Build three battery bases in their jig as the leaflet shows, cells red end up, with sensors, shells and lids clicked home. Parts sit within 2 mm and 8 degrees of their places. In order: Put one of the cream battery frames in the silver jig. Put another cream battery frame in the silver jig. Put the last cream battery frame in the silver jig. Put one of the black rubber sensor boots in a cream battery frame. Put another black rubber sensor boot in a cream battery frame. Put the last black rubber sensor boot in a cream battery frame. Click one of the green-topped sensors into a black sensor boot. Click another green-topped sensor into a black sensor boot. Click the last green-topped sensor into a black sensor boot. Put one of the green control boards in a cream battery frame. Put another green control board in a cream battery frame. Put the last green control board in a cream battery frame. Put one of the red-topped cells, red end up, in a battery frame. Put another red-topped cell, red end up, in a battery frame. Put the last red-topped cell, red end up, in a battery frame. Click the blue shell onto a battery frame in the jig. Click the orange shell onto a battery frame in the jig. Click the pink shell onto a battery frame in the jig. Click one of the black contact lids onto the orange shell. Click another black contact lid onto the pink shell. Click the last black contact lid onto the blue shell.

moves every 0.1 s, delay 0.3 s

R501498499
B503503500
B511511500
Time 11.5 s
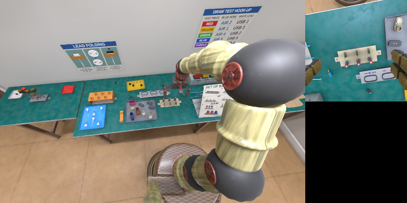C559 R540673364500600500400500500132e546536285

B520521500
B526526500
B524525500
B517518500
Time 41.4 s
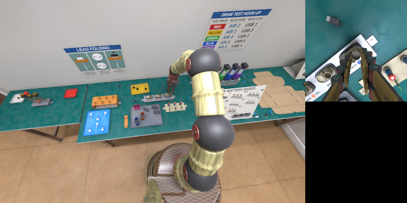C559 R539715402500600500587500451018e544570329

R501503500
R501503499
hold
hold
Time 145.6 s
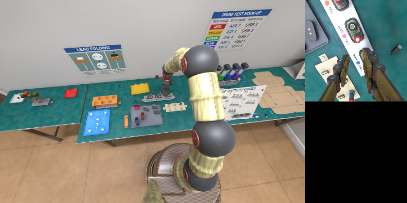C559 R532706394500600500527500596028e541561321

R552498477
R548499478
R540503481
R530509485500500499500
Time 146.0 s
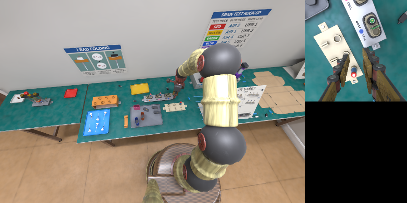C559 R553706385499600500527500596028e551557316

R516512492
R506512498
R500507499
hold
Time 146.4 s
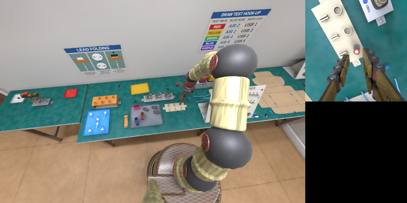C559 R565710379499600500527500596028e557557315

hold
R500498499
R500499500
R500502500
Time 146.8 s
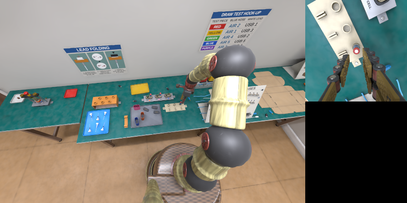C559 R565711379500600500527500596028e557558316

R500506500
R500512500
R500516499
R500516499
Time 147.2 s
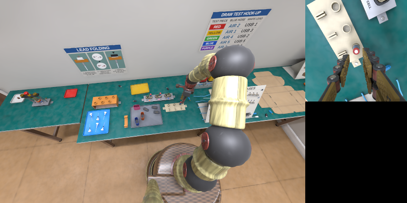C559 R565713380500600500527500596028e557559317

R500512499
R500507499
R500504499
hold
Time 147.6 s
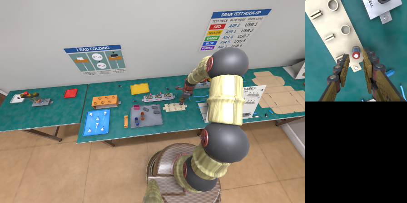C559 R565719379500600500527500596028e558564320

hold
R501499499500500500480
hold
hold
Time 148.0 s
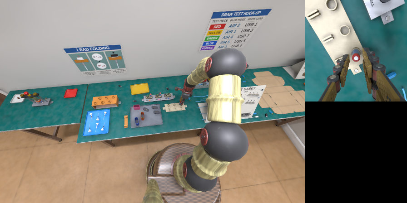C559 R565721380500600500527500596028e558564321

R500498499
hold
hold
hold
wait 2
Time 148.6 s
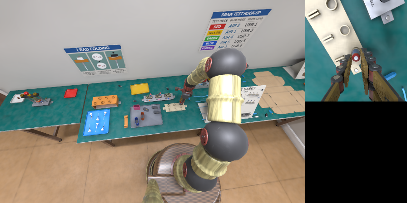C559 R565721380500600500527500596015e558564321

hold
hold
hold
R500487499
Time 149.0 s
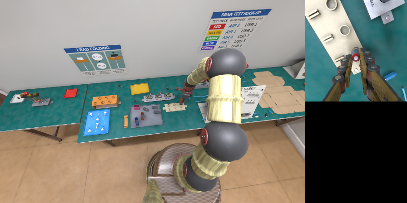C559 R565721380500600500527500596015e558564321

R498474501
R492460507
R484456514
R475460524
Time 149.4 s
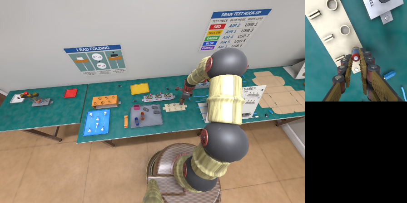C559 R565716380500600500527500596015e557561318

R467470532
R463482536
R463490536
R470500529
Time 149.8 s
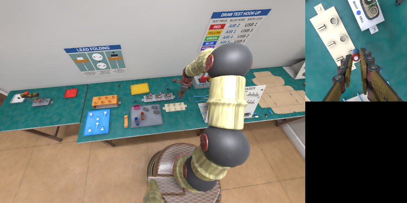C559 R555701389501600500527500596015e552556317

R478506520
R489511509
R497510503
R501507499
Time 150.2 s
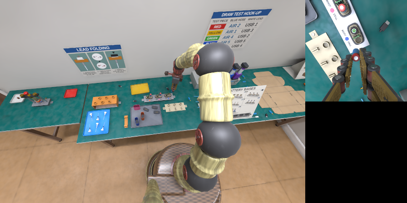C559 R543701401501600499527501596015e546562323

hold
hold
hold
R501500500
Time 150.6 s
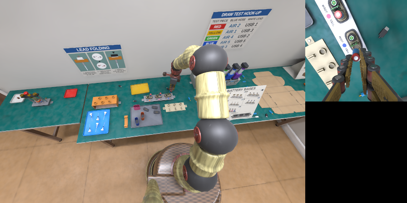C559 R541704402500600500527500596015e545564325

R501502500
R501507500
R500511499
R500513499
R501513499
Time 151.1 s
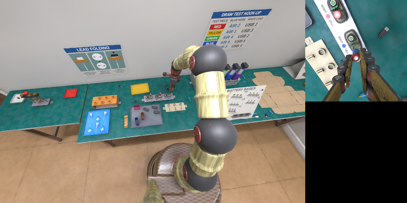C559 R541706403500600500527500596015e545565326

R501510499
R501507498
R501505498
R501505498
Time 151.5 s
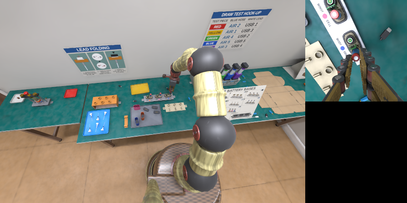C559 R541712403500600500527500596015e545568328

R501505499
R501505500
hold
hold
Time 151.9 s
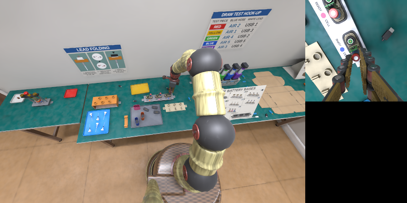C559 R541714402500600500527500596015e545569329

hold
R501500499500500500510
R501500499500500500507
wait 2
R501499499
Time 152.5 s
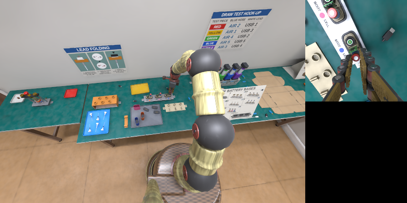C559 R541715403500600500527500596015e545570330

hold
hold
hold
hold
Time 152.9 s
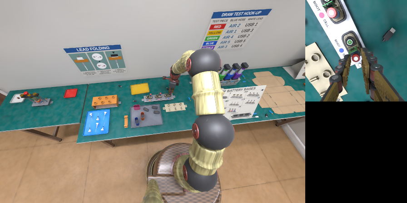C559 R541716402500600499527500596022e545570329

R501488499
R499477497500499500518
R490469489501493500500
R478473477500485500500
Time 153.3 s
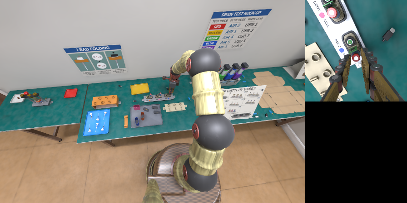C559 R541714402500600499527501596022e545569329

R465482467500477500500
R457492460499470500500
R454499456499464500500
R454500455499460500500
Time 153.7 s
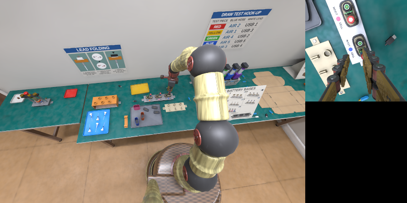C559 R533704395500600501509499600035e541560320

R455499456499458501500
R456498456499457501500
R457499457500456501500
R457499457499456500500
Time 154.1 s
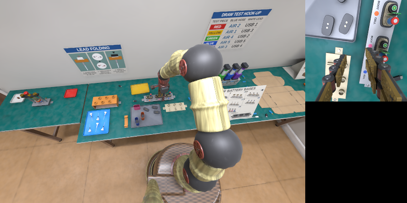C559 R515704377501600500456500590040e532555311

R456499457499456500500
R454499457499457501500
R454499456499459501500
R456499456499463501500
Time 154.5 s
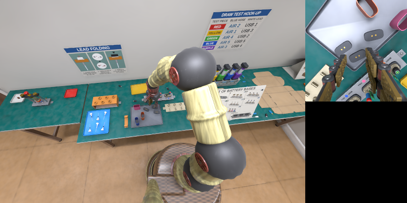C559 R497704360501600501412501547040e524552302

R459499460499469501500
R464500464499475501500
R472504473499482501500
R480509480499487501500
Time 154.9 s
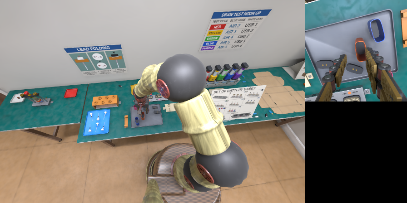C559 R479704343501600501400501496040e516550294

R489512489
R496511496
R501506499500500501500
Re494502506
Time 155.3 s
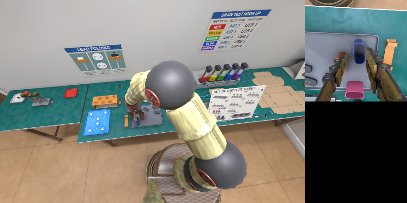C559 R470708335501600500403501476040e510552292

hold
R500499499
hold
R500502498
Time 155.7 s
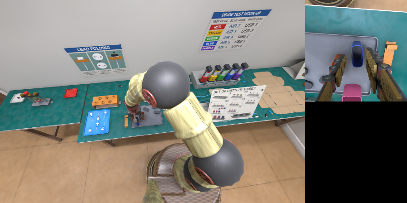C559 R470709335500600500403500476040e509552293

R500505497
R500511497
R500516499
R501516500
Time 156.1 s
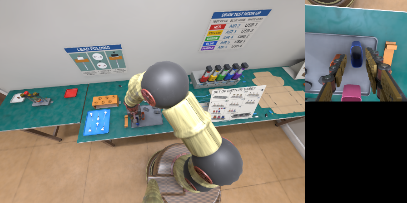C559 R470711334500600500403500476040e508553293

R501513499
R501508499
R501504499
hold
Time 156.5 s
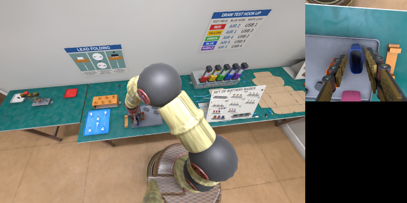C559 R470718334500600500403500476040e505557296

hold
R501498499500500500480
hold
hold
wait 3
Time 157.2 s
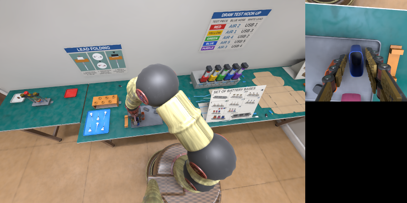C559 R470719334500600500403500476040e505558297

hold
hold
hold
hold
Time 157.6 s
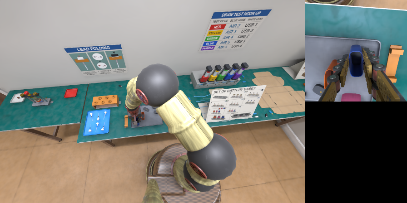C559 R470719334500600500403500476028e505558297

hold
hold
R501487499
R501474499
R502457500500499500500
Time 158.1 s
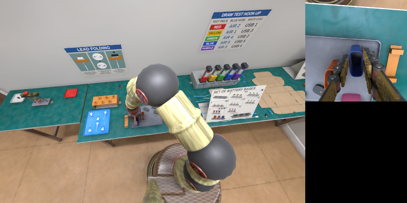C559 R470719334500600500403500476027e505558297

R506449503500496500500
R518452518500490500500
R534465531500483499500
R544481543499477499500
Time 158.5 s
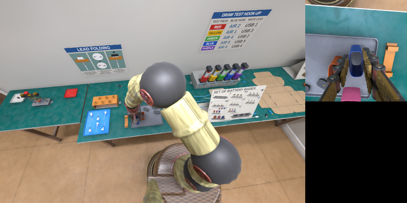C559 R470707334500600500403500475027e512549290

R548492547500473499500
R549498548501470499500
R550499547502469499500
R550499546501467499500
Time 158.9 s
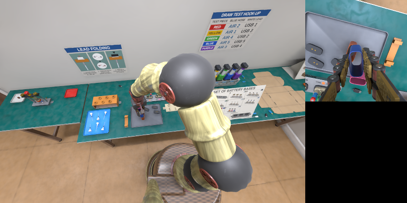C559 R485695350499600499415499447027e522546294

R550499546501466499500
R550499547501467499500
R550498548502468499500
R550499547501469499500
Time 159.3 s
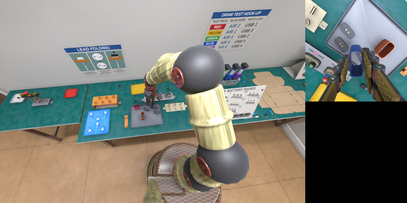C559 R504696369499600499448499415027e529549303

R549499546501471499500
R545499542501476499500
R541499537502481499500
R533503530502486499500
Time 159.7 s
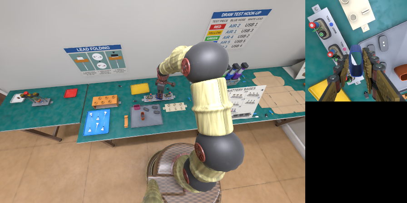C559 R521696386499600499484499401027e538554314

R525508522501490500500
R514513512501494500500
R506513504
R502507499
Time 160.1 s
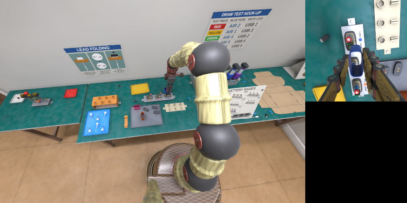C559 R535697400500600499509500400027e543560321

R501501498
R501498499
hold
hold
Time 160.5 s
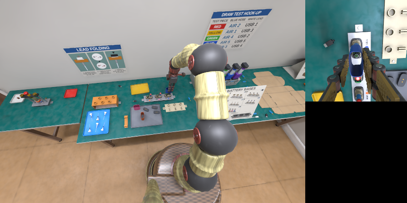C559 R538701402500600500512500401027e544562323

hold
R501500499
R501502498
R501508498
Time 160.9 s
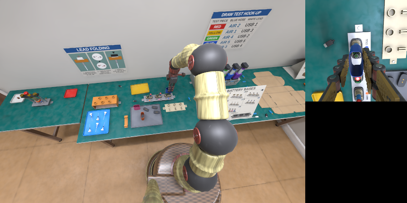C559 R538701403500600500512500401027e544562323

R501512499
R501515499
R501514500
R501512499
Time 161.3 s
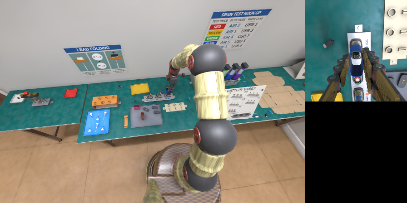C559 R538704402500600500512500401027e544564325

R501508499
R501506499
R501506498
R501507499
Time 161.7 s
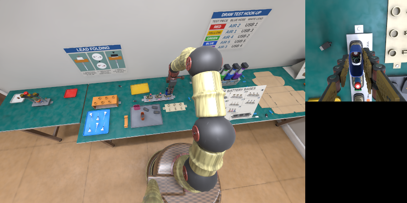C559 R538710402500600500512500401027e543567327

R500506499
R500503499
R501500499
R501499499500500500500
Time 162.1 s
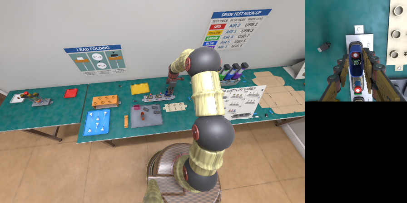C559 R538713403500600500512500401027e543569329

hold
hold
R501499499500500500510
R501499499500500500507
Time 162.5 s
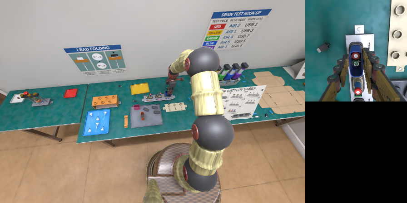C559 R538714403500600500512500401027e543569329

hold
hold
hold
hold
R501497498
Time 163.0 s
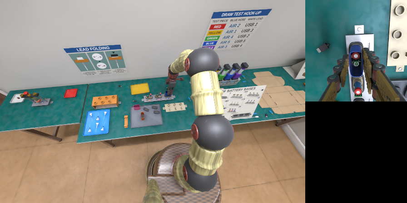C559 R538714403500600500512500401030e543569329

R501493498
R501487499
R501484500
R500485499
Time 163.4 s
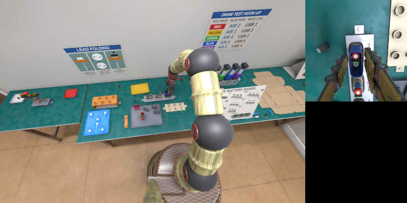C559 R538714402500600500512500401034e543569329

R498490498
R495494499
R496498499
hold
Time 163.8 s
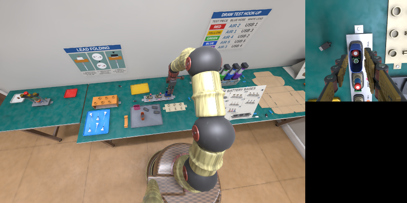C559 R537709402500600500512500401034e543566327

hold
R501498499500500500482
hold
R501498499
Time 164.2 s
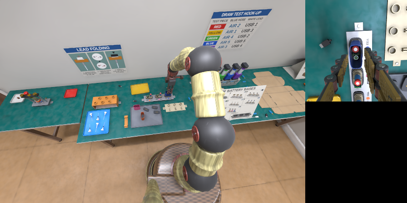C559 R536708402500600500512500401034e543566327

hold
hold
hold
hold
R501500499
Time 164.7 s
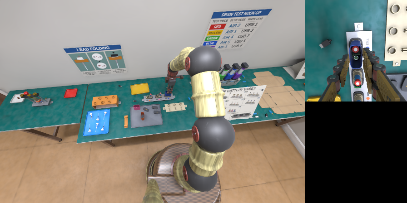C559 R536708402500600500512500401020e543566327

R501502499
R501504499
R501504499
hold
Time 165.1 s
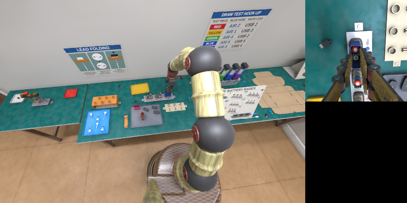C559 R536709402500600500512500401016e543566327

hold
R501505499
R501509499
R501511498
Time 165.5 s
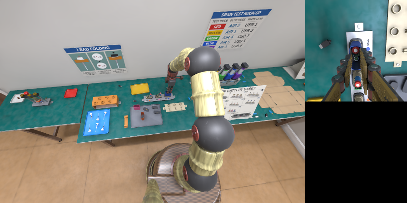C559 R536709403500600500512500401016e542567328

R501513498
R501513498
hold
hold
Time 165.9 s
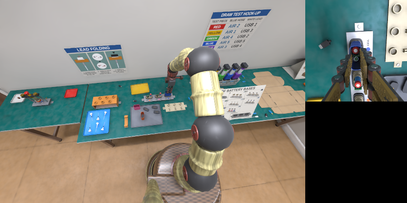C559 R536710404500600500512500401016e542568330

R501502498
R498491496501502500524
R487483485501509500500
R474478471501517500500
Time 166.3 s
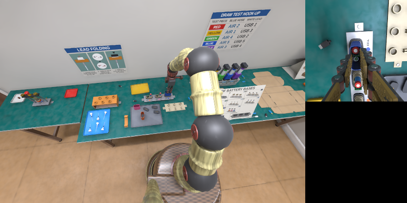C559 R536710404500600499512499401016e542568330

R462484458501527500500
R455493454501534501500
R453499454500540501500
R454500456499543501500
